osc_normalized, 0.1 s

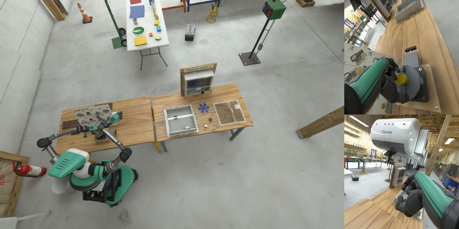R 598 -323 423, 66 -18 -73, 38 -76 53, 8, tips 18 31 106, 18 64 108, 6 44 74, -9 41 66, -21 39 60. L 487 28 128, -6 2 -100, -64 77 5, 26, tips 16 -18 106, 16 -75 107, 6 -43 74, -10 -40 66, -22 -39 60. Base. Camera -25 -989 1757, 44 10 -89, 10 -99 -7

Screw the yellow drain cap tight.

[0.000, 0.000, 0.000, 0.000, 0.000, 0.000, 0.83, 0.000, 0.000, 0.000, 0.000, 0.000, 0.000, 0.000, 0.000, 0.000, 0.000, 0.000, 0.000, 0.000, 0.000, 0.000, -0.004, 0.003, 0.002, 0.002, 0.000, 0.294, 0.45, 0.000, 0.000, 0.000, 0.000, 0.000, 0.000, 0.000, 0.000, 0.000, 0.000, 0.000, 0.000, 0.000, 0.000, 0.000, 0.000, 0.000, 0.000]
